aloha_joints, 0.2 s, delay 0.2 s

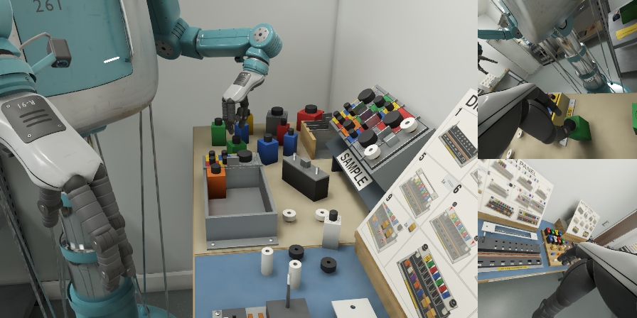R joints 31 26 -17 109 23 -93 23, 507 -253 272, 0 0 -100, 100 0 0, 96, tips 15 -12 123, 21 106 124, 4 106 125. L joints -25 23 27 115 69 -101 -93, 190 341 105, 0 0 -100, -5 100 0, 13, tips 15 -27 125, 15 -67 126, 6 -44 74. Torso joints 504. Base. Camera 814 -390 512, -57 68 -46, 77 64 -1
[-0.441, 0.408, 0.467, 2.003, 1.199, -1.768, -1.619, 0.14, 0.015, -0.027, 0.125, 0.015, -0.067, 0.126, 0.006, -0.044, 0.074, 0.536, 0.460, -0.291, 1.905, 0.394, -1.623, 0.399, 1.00, 0.015, -0.012, 0.123, 0.021, 0.106, 0.124, 0.004, 0.106, 0.125, 0.504, 0.000, 0.000, 0.000]

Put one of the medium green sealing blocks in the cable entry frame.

[-0.458, 0.436, 0.433, 1.974, 1.210, -1.708, -1.626, 0.19, 0.015, -0.024, 0.125, 0.015, -0.070, 0.126, 0.006, -0.043, 0.074, 0.538, 0.460, -0.290, 1.906, 0.395, -1.626, 0.399, 1.00, 0.015, -0.012, 0.123, 0.021, 0.106, 0.124, 0.004, 0.106, 0.125, 0.503, 0.000, 0.000, 0.000]
